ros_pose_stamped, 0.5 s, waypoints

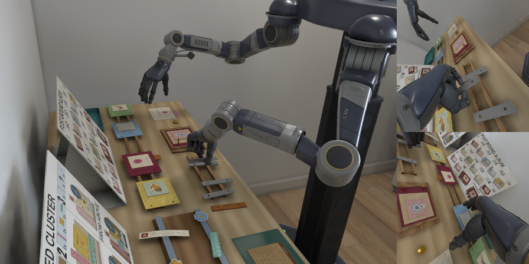R 507 -359 140, 5 -2 -100, 76 65 2, 96, tips 15 -12 123, 21 106 124, 4 106 125, -13 107 122, -28 104 102. L 456 20 56, 13 0 -99, -6 100 -1, 7, tips 18 -30 107, 18 -61 108, 6 -44 66, -10 -41 60, -21 -40 54. Base. Camera 815 923 639, -32 -84 -44, -94 33 4
right_pose: {position: {x: 0.5070, y: -0.3592, z: 0.1405}, orientation: {x: 0.421, y: 0.907, z: 0.002, w: 0.025}}
right_gripper: {position: 0.0960}
right_thumb: {thumb_x: 0.0149, thumb_y: -0.0120, thumb_z: 0.1231}
right_index: {index_x: 0.0211, index_y: 0.1057, index_z: 0.1242}
right_middle: {middle_x: 0.0040, middle_y: 0.1063, middle_z: 0.1253}
right_ring: {ring_x: -0.0125, ring_y: 0.1067, ring_z: 0.1216}
right_little: {little_x: -0.0281, little_y: 0.1044, little_z: 0.1022}
left_pose: {position: {x: 0.4561, y: 0.0198, z: 0.0556}, orientation: {x: -0.030, y: 0.997, z: -0.001, w: 0.068}}
left_gripper: {position: 0.0072}
left_thumb: {thumb_x: 0.0179, thumb_y: -0.0300, thumb_z: 0.1065}
left_index: {index_x: 0.0183, index_y: -0.0605, index_z: 0.1078}
left_middle: {middle_x: 0.0064, middle_y: -0.0438, middle_z: 0.0664}
left_ring: {ring_x: -0.0103, ring_y: -0.0411, ring_z: 0.0597}
left_little: {little_x: -0.0214, little_y: -0.0404, little_z: 0.0541}
base: {forward: 0.0000, left: 0.0000, turn_left: 0.000}

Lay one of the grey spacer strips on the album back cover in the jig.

right_pose: {position: {x: 0.5074, y: -0.3598, z: 0.1400}, orientation: {x: 0.421, y: 0.907, z: 0.002, w: 0.026}}
left_pose: {position: {x: 0.4448, y: -0.1490, z: 0.0444}, orientation: {x: -0.001, y: 0.999, z: -0.005, w: 0.043}}
left_gripper: {position: 0.0034}
left_thumb: {thumb_x: 0.0172, thumb_y: -0.0311, thumb_z: 0.1051}
left_index: {index_x: 0.0185, index_y: -0.0567, index_z: 0.1063}
left_middle: {middle_x: 0.0064, middle_y: -0.0438, middle_z: 0.0663}
left_ring: {ring_x: -0.0097, ring_y: -0.0408, ring_z: 0.0603}
left_little: {little_x: -0.0208, little_y: -0.0402, little_z: 0.0545}
base: {forward: -0.0001, left: -0.0001, turn_left: 0.000}
